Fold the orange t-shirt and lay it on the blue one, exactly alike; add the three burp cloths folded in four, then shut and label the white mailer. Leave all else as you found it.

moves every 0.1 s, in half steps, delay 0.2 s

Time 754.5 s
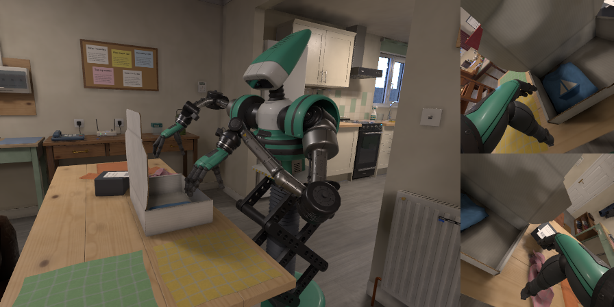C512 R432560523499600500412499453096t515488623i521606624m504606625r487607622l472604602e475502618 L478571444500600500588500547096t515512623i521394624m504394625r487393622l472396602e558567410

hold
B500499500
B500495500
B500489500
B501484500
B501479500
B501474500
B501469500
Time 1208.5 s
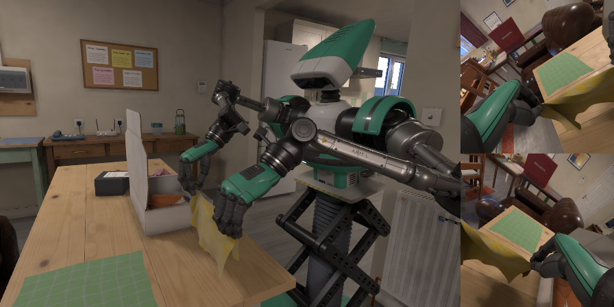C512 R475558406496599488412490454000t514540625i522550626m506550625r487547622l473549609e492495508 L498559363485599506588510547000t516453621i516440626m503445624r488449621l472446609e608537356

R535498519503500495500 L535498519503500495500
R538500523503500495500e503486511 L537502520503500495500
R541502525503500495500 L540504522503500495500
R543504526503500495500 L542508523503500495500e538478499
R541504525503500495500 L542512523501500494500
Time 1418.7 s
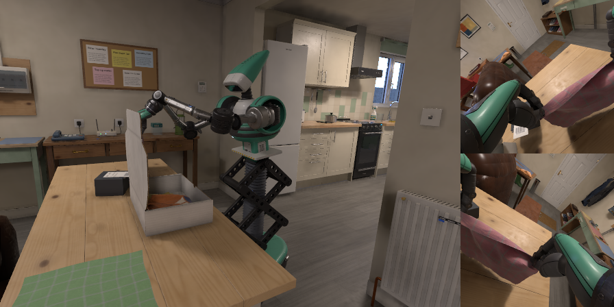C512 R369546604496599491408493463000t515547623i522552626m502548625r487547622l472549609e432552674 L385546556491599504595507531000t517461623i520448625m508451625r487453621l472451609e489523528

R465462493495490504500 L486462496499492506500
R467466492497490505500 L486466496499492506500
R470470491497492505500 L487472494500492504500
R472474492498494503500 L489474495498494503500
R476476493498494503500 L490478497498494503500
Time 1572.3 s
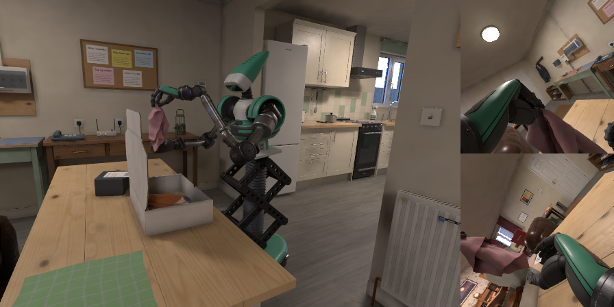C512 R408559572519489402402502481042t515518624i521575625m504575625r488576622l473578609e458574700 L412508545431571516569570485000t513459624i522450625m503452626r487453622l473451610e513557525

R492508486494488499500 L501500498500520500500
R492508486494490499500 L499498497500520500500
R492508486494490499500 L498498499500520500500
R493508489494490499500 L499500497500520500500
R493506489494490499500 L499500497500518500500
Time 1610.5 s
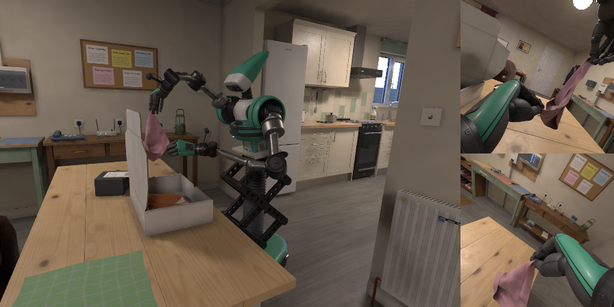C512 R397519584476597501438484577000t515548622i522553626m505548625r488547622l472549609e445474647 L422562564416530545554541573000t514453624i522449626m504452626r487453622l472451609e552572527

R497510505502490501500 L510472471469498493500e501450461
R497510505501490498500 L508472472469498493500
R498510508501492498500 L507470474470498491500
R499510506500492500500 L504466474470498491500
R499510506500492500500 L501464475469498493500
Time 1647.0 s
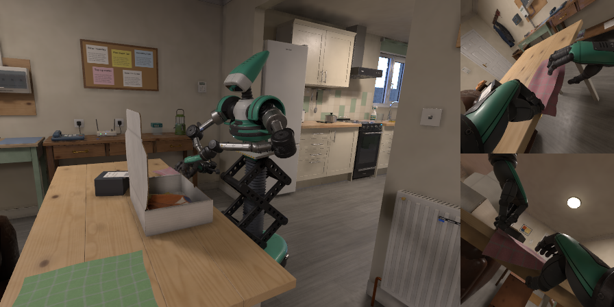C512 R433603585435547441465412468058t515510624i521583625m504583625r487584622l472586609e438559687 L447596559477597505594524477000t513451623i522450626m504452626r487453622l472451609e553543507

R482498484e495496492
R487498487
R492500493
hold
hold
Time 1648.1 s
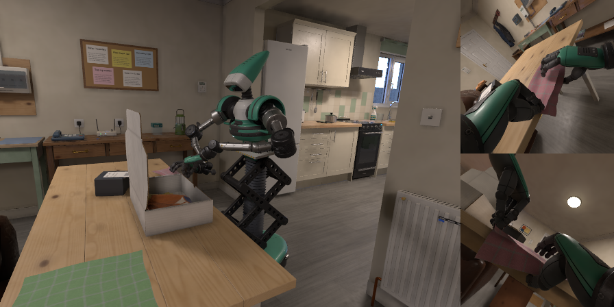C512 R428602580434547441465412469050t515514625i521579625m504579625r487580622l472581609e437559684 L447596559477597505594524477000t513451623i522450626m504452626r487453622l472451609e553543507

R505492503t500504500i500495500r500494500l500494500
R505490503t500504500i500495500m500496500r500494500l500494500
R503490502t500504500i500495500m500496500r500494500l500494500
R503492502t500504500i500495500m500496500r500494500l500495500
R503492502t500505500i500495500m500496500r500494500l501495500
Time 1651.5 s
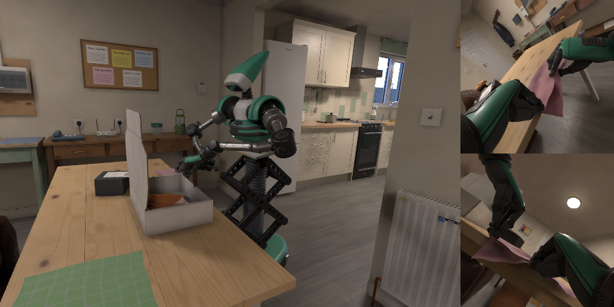C512 R431597582434547441465412469000t514541625i522551626m503549624r487547622l472549609e437557686 L447596559477597505594524477000t513451623i522450626m504452626r487453622l472451609e553543507

R498498499500506500500 L507500504
R498498499500506500500 L509502505
R498500499500506500500 L508502507
R500500500499506502500e500502488 L508500507
R500498500499506502500 L509500508
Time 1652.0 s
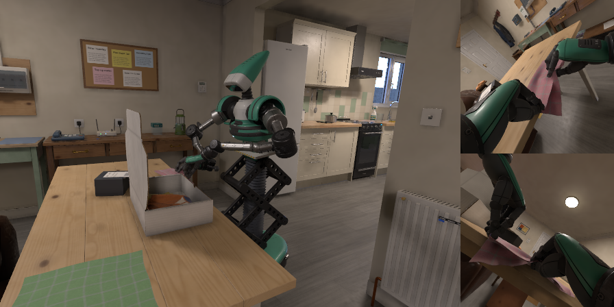C512 R431597582432547444464412470000t514541625i521551626m503549624r487547622l472549609e438559685 L449596560477597505594524477000t513451623i522450626m504452626r487453622l472451609e554543508

R501498498500506500500 L509500508
R503500499500506500500t505536481i497479490m502492496 L508500507
R503498499500506500500t504529487i498483493m501494498 L508500507
R500498500500506500500t502521492i498487495m501496499 L508500507
R502500501500504500500t502520492i498488495m500496498 L509500505
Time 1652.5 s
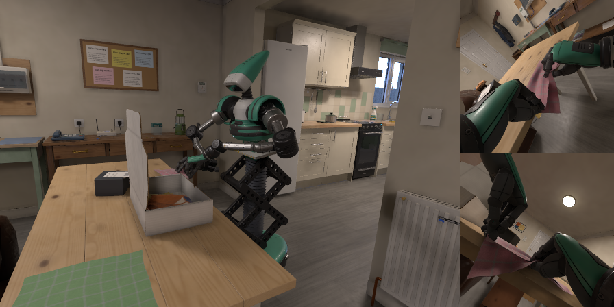C512 R431597582429546447462411473000t515541625i522551626m504549624r487547622l472549609e438560683 L451596562477597505594524477000t513451623i522450626m504452626r487453622l472451609e556543508

R502500501500504500500t503521492i499487495 L507500504
hold
hold
hold
hold
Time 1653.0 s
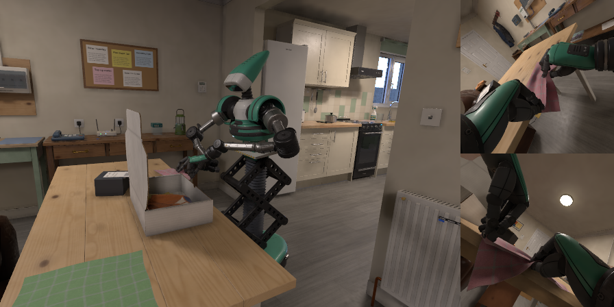C512 R431597582427547450461412474000t514540625i520551626m504549625r487547622l472549609e439561682 L452596563477597505594524477000t513451623i522450626m504452626r487453622l472451609e556543508

R498498499 L495500497
L491498495
R497498498 L488496493
R497496498 L485496491
R497496498502500501500 L485498491
R495496497 L483498490
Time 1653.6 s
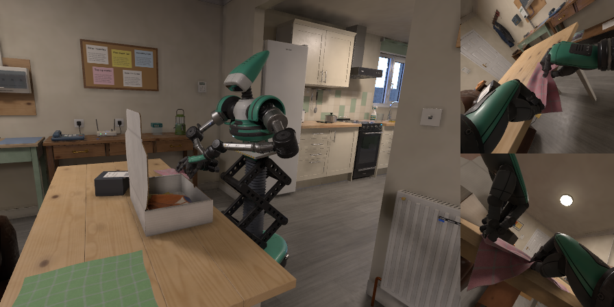C512 R431597582427547450461412474000t514540625i520551626m504550625r487547622l472549609e439561682 L451596562477597505594524477000t513451623i522450626m504452626r487453622l472451609e555543508

R495496497 L483496490
R497496498 L483496490
R497496498 L485496491
R497496498 L485496491
R497496498 L487498490
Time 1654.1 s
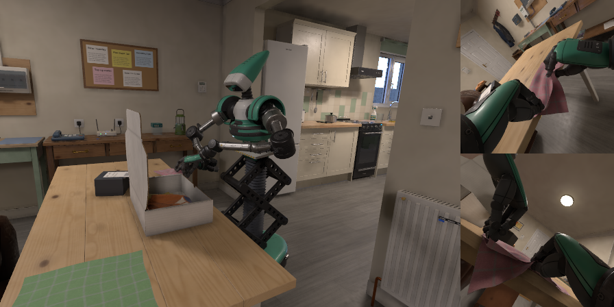C512 R430596582427547451462412473000t514540625i520551626m504550625r487547622l472549609e438561682 L446596559477597505594524477000t513451623i522450626m504452626r487453622l472451609e552544508

L490498494
L495498497
hold
hold
hold
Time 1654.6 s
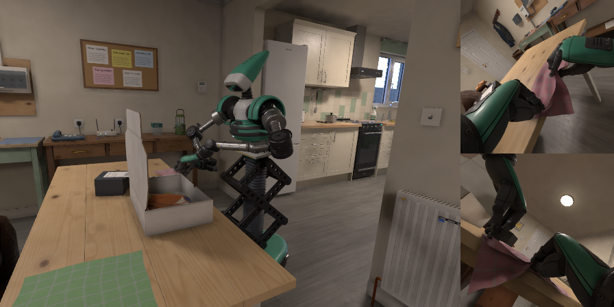C512 R429595581427547451462412473000t514540625i520551626m504550625r487547622l472549609e438560681 L443595558477597505594524477000t513451623i522450626m504452626r487453622l472451609e550544508

Lt506471484i497520490m501509494r500498500l500498500
Lt504491495i499502498m500495500r500489501l499493501
Lt503514501i500488500m500485500r499481500l499482501
Lt503521501i500485499m501483500r500480500l500481500
Lt504525502i499480500m501485500r501489499
Lt501520501i499486500m501490500r501493500l501493499
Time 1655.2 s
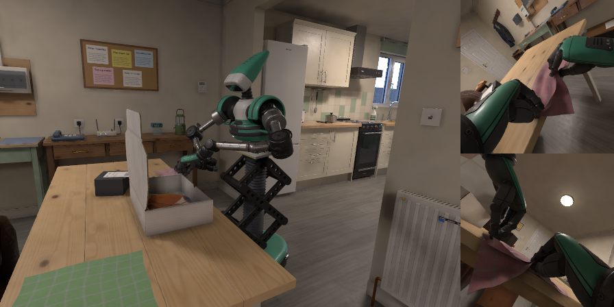C512 R429595581427547451462412473000t514540625i520551626m504550625r487547622l472549609e438560681 L443595558477597505594524477000t513455623i522445625m503443626r487440622l471440610e551544508

Lt500509500i499493500l501496500
Lt499502500i500499500r500497500
Li500502500
hold
hold
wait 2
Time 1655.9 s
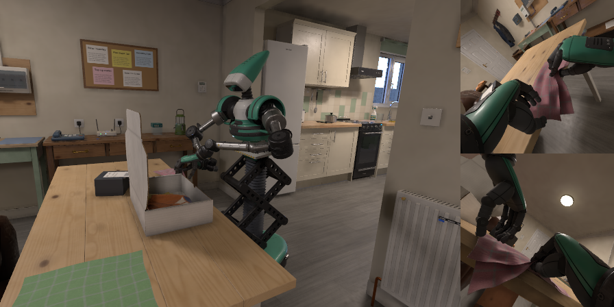C512 R429595581427547451462412473000t514540625i520551626m504550625r487547622l472549609e438560681 L443595558477597505594524477031t515476624i521430625m504430626r487430622l473428610e551544508

L500498500
L500496500
L500494500
L501494498
L502492497
L503486495
L505480491
L507472488
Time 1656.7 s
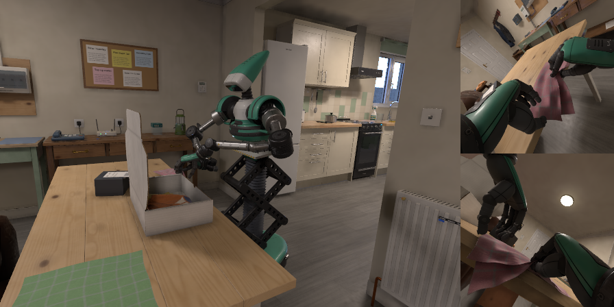C512 R429595581427547451462412473000t514540625i520551626m504550625r487547622l472549609e438560681 L443594557477597505594524477031t515476624i521430625m504430626r487430622l473428610e551543507

L509464485
L510456476
L510450468
L509446461
L510444457
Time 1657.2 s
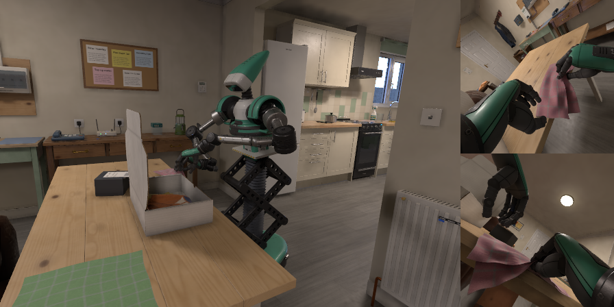C512 R429595581427547451462412473000t514540625i520551626m504550625r487547622l472549609e438560681 L445585553477597505594524477031t515476624i521430625m504430626r487430622l473428610e554538506

L507456465
L503478483
hold
R497500501 L500500500
hold
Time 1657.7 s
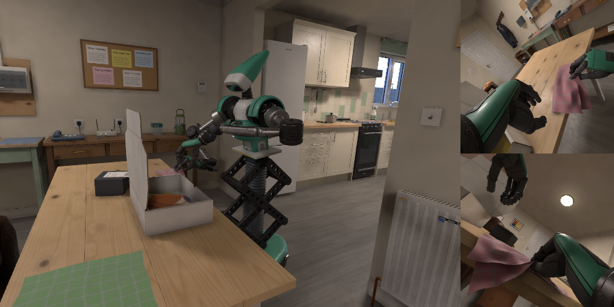C512 R429595581427547451462412473000t514540625i520551626m504550625r487547622l472549609e438560681 L447574544477597505594524477031t515476624i521430625m504430626r487430622l473428610e560530505

R498496499 L499494497501504498500t500505500i500494500m500495499r500495500l500495500
R497490498501500498500 L498484492504510498500
R495484497502500497500 L496474488505512496500
R493482496502500497500 L494468487505514496500
R492478498 L491468488505518496500
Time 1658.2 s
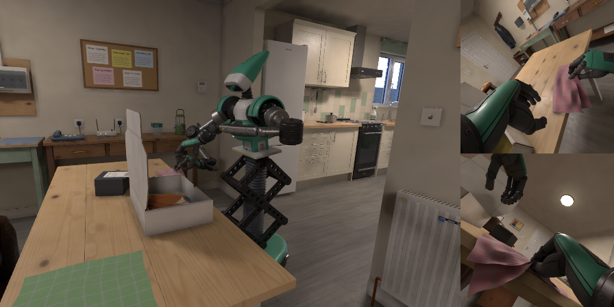C512 R429595581427547451462412473000t514540625i520551626m504550625r487547622l472549609e438560682 L447573544478597506594523475035t515478624i521428625m504428625r487427622l473425610e559530505

R490476497500500496500 L489468487506520494500
R490472494501500494500e487482502 L487464487506520494500e470498496
R490466494504500493500e486478501 L484462488505520491500
R487460494508502491500 L479462488505522491500
R485454493508502491500 L477462488505524491500
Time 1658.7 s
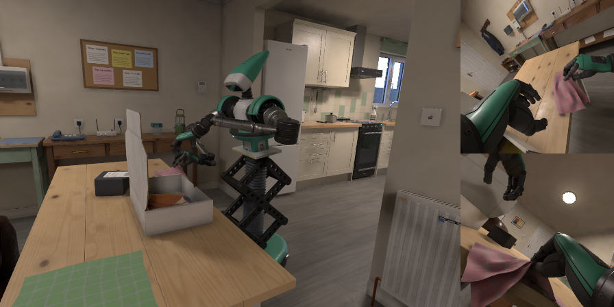C512 R426588580429551451458414472000t514540625i520551626m504550625r487547622l472549609e436557683 L444563540484598515589520459041t515481624i521425625m504425625r487425622l473423610e554529504

R486452492506500490500 L475464487505524489500
R486450492507500488500 L475466487505524489500
R486448492509500489500e485466502 L474470489505526489500
R485442491508500491500e482464499 L475474492503526488500
R484440488506500490500e485466498 L475478494502526489500
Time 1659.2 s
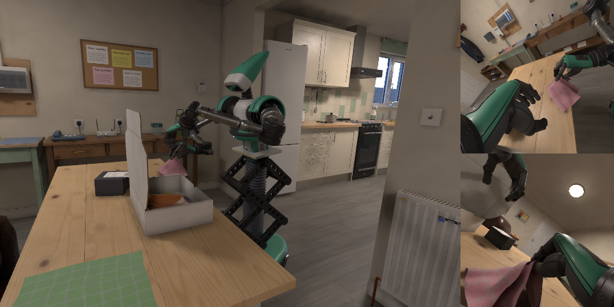C512 R423577578434561456449420467000t514540625i520551626m504550625r487547622l472549609e433550685 L439553537498598522580515441041t515481624i521425625m504425625r487425622l473423610e538531504

R484442488507500488500e486468496 L474482496502526489500
R485448491505500491500 L475484499502526489500
R491466495 L477492503500524488500
R498480496497500505500 L481494505500520493500
R501488498491500515500 L484498504499514495500
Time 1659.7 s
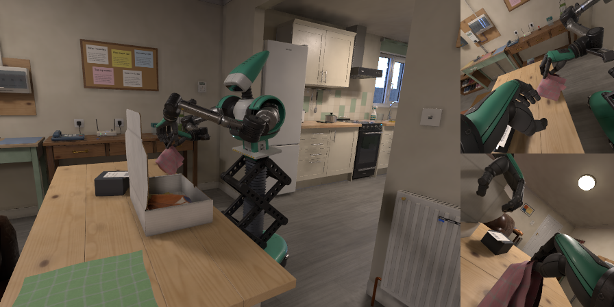C512 R419562575440569460442428461000t514541625i520552626m504550625r487547622l472549609e429541684 L432548536514596523564509423041t515481624i521425625m504425625r487425622l473423610e518528510

R503494499485500521500 L485500505499510495500
R504498500484500523500 L485498505499508495500
R504500500484500523500 L485498505499508497500
R504498500485500521500e503508495 L487500506499508497500
R504500500486500519500 L489500507499508497500
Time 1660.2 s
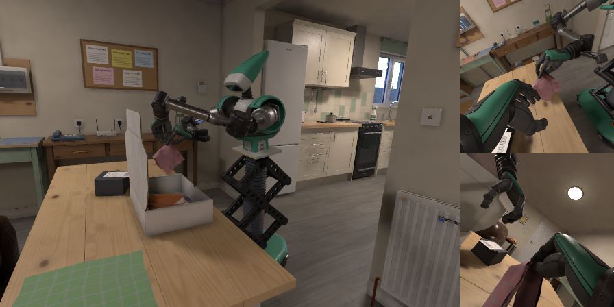C512 R418558575432557454453418468000t514540625i520552626m504550625r487547622l472549609e429543684 L428547537524595520553505415041t515481624i521425625m504425625r487425622l473423610e506525516

R504500500486500519500 L488498509499508497500
R506502501487500518500 L490500508499508497500
R504500500490500517500 L492500509499508497500
R504500500491500515500 L493500508499506497500
R504502500489500514500 L493498508499506497500
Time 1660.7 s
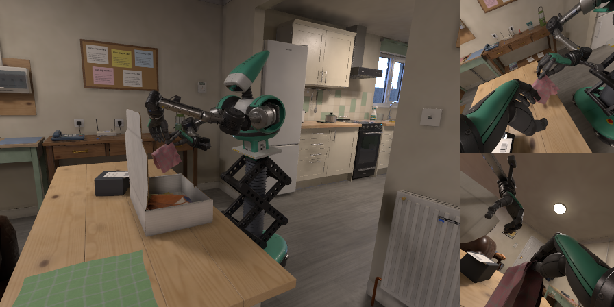C512 R419558575423537448469407480000t514540625i520551626m504550625r487547622l472549609e431547682 L425547539528594518546503411041t515481624i521425625m504425625r487425622l473423610e499522521

R503502499491500511500 L496498507499504497500
hold
hold
R502498501
hold
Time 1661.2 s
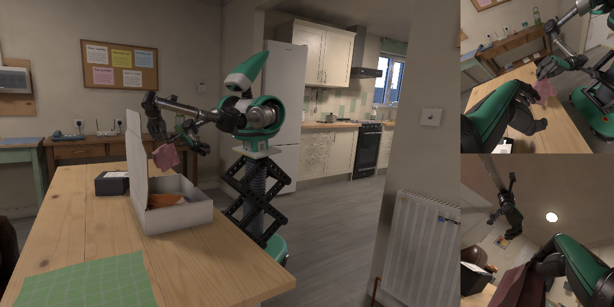C512 R420558574419524446480403487000t514540625i520551626m504550625r487547622l472549609e432549681 L423547541531594516542502409041t515481624i521425625m504425625r487425622l473423610e495521525

hold
hold
hold
hold
hold
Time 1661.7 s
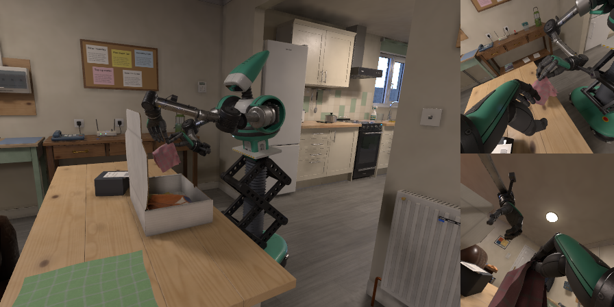C512 R420557574419524446480403487000t514540625i520551626m504550625r487547622l472549609e431549681 L423547541531594516542502409041t515481624i521425625m504425625r487425622l473423610e495521525

hold
hold
hold
hold
hold
L493500508500498500500
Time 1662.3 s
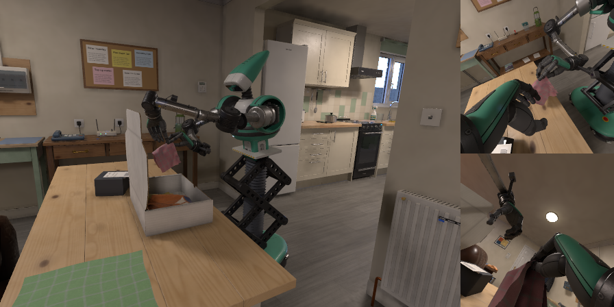C512 R420557574419524446480403487000t514540625i520551626m504550625r487547622l472549609e431549681 L424547541531594516542502409041t515481624i521425625m504425625r487425622l473423610e495521525

L486500515500496500500
L483500520500494500500
L484500523500494500500
L484500523499494502500
L481500524499492502500
L477502526500492500500
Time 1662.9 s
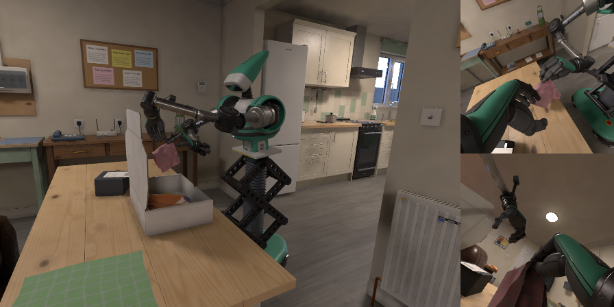C512 R420557575419524446480403487000t514540625i520551626m504550625r487547622l472549609e431549681 L420547545530594518546502411041t515481624i521425625m504425625r487425622l473423610e494521527

L476504528500492500500
L478504529500492500500
L479504531500492500500
L476506532e485494517
Re497494498 L472508535
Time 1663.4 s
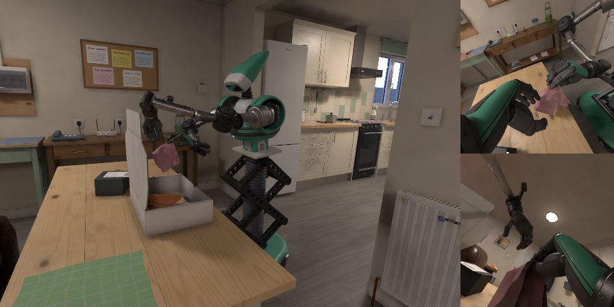C512 R420558574419524446480403487000t514540625i520551626m504550625r487547622l472549609e431549681 L414548552529594519552502415041t515481624i521425625m504425625r487425622l473423610e491522530

L472510535
L476514532
L483518525
L490520517
L497526512
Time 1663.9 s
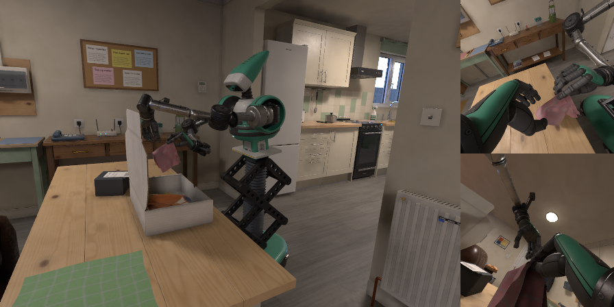C512 R420558575419524446480403487000t514540625i520551626m504550625r487547622l472549609e431548680 L407551561528594520554502416041t515481624i521425625m504425625r487425622l473423610e486520537

L502532508
L506534506
L506534506
L507530504
L507528504
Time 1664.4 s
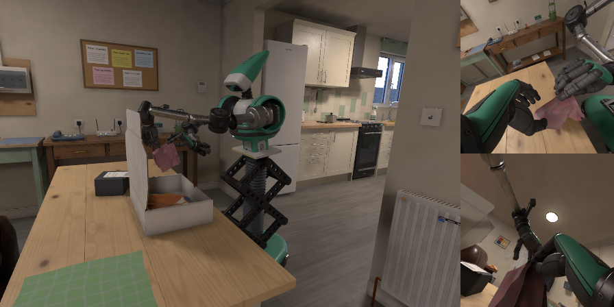C512 R420558574419524446480403487000t514540625i520551626m504550625r487547622l472549609e431548680 L407559565528594520554502416041t515481624i521425625m504425625r487425622l473423610e485525538

L507524504
L507520504
L503510502
L502504501
hold
